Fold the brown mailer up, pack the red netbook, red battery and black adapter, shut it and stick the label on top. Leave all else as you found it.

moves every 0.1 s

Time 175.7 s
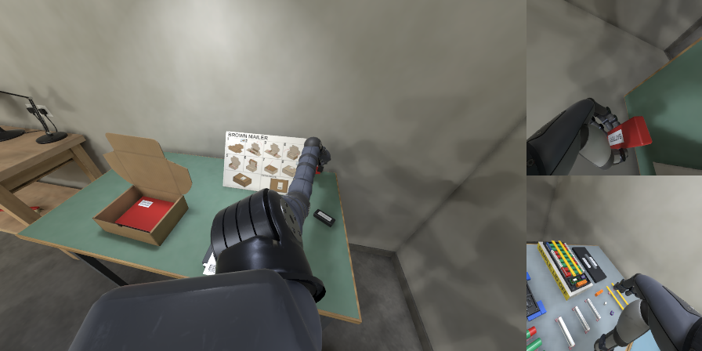C539 R598616151517598505595482525094t516492624i521600626m504602625r488603622l472602604e506555092 L572636443486585551403498478037t515485624i522436626m504431625r488440622l472439609e526606344 E583539

hold
hold
L497495479
L494491457
L492491447t500476495i498517494
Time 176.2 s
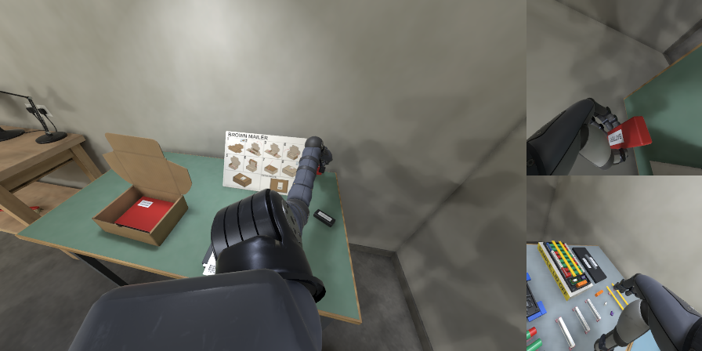C539 R598616151517598505595483525094t516492624i521600626m504602625r488603622l472602604e506555091 L571632434486585551403497478037t515485624i522436626m504431625r488440622l472439609e524613338 E583539

L492490447e494529464
L492491448e496525465
L492492449e495522466
L492492448e494519467
L491491449e493517468
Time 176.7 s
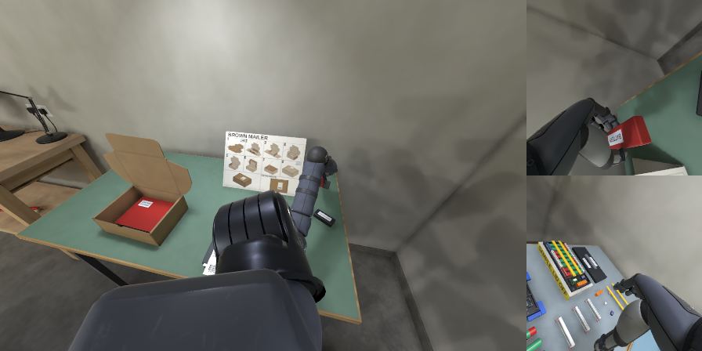C539 R598617151517598505595482525094t516492624i521600626m504602625r488603622l472602604e506555092 L567628409486585551403498478036t515485624i520436626m504431625r488440622l472439609e521626319 E583539

L484492456e491514472
L475493467500498501500
L462496481500496501500
L452498492499495500500
L447498497499495500500
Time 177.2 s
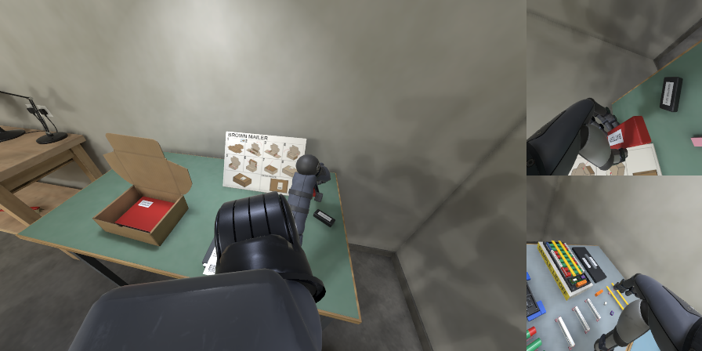C539 R598617151517598505595482525094t516492624i521600626m504602625r488603622l472602604e506555092 L553625392484584551403497474036t515485624i520436626m504431625r488440622l472439609e512632309 E583539

L447497497500495500500e479505494
L448497496500494500500e481504493
L449498496500494501500e480503494
L448498497500495501500e479502496
L448497498500495500500e479501497
